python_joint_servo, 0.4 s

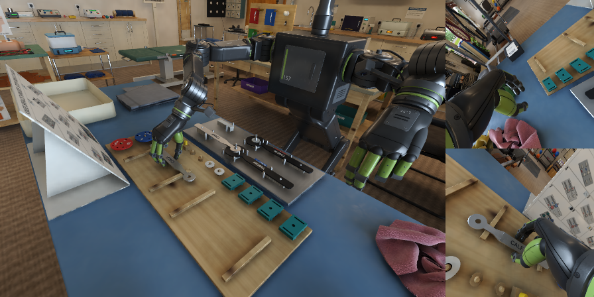R joints 89 21 -100 77 -126 61 -112, 632 -71 25, 3 -1 -100, 100 1 3, 32, tips 15 23 124, 24 70 126, 7 71 126, -10 40 66, -21 39 59. L joints 86 78 -68 108 76 -76 30, 479 392 181, 0 1 -100, -100 -1 0, 24, tips 15 -27 125, 24 -67 125, 6 -67 125, -10 -40 66, -21 -39 60. Torso joints 324. Base. Camera 890 456 440, -57 -62 -55, -76 65 4
right.servo_j([1.546, 0.367, -1.743, 1.348, -2.193, 1.065, -1.948])
right.gripper.move(0.032)
right.move_thumb(0.015, 0.023, 0.124)
right.move_index(0.024, 0.070, 0.126)
right.move_middle(0.007, 0.071, 0.126)
right.move_ring(-0.010, 0.040, 0.066)
right.move_little(-0.021, 0.039, 0.059)
left.servo_j([1.506, 1.367, -1.178, 1.885, 1.332, -1.329, 0.522])
left.gripper.move(0.024)
left.move_thumb(0.015, -0.027, 0.125)
left.move_index(0.024, -0.067, 0.125)
left.move_middle(0.006, -0.067, 0.125)
left.move_ring(-0.010, -0.040, 0.066)
left.move_little(-0.021, -0.039, 0.060)
torso.move(0.324)
base.move(0.000, 0.000, 0.000)

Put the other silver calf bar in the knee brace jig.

right.gripper.move(0.022)
right.move_thumb(0.015, 0.027, 0.124)
right.move_index(0.024, 0.064, 0.126)
right.move_middle(0.007, 0.065, 0.125)
right.move_ring(-0.010, 0.040, 0.067)
right.move_little(-0.021, 0.039, 0.060)
left.move_thumb(0.015, -0.027, 0.124)
left.move_little(-0.021, -0.039, 0.059)
